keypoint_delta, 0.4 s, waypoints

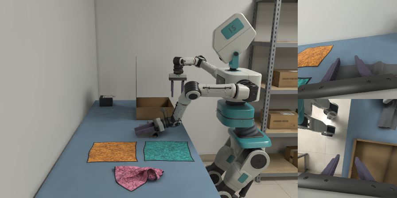R 215 444 1932, 0 100 0, -100 0 -3, 61. L -73 592 1561, -96 26 -12, -12 0 99, 57. Base. Camera 611, 0 24 97, 100 0 0

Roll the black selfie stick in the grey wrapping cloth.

R500500500 L501497500500501500500501500 B500500500
